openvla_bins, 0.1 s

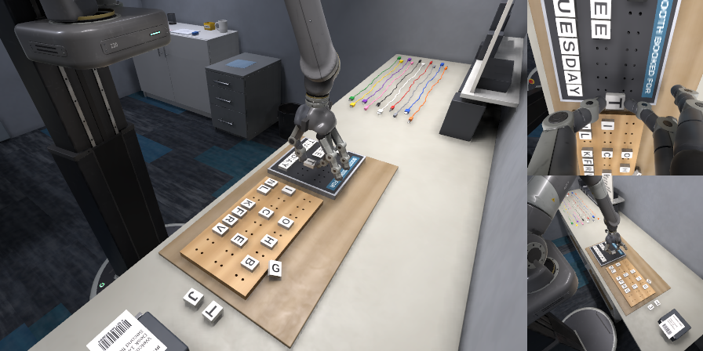R 142 -50 883, 1 80 60, 81 34 -47, 29, tips 0 -27 176, 30 99 174, 0 25 178, -30 103 173. Camera 1373, -2 -80 -60

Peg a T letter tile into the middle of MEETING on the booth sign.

133 120 145 128 128 128 24 128 128 128 128 127 128 128 128 128 128 128 128
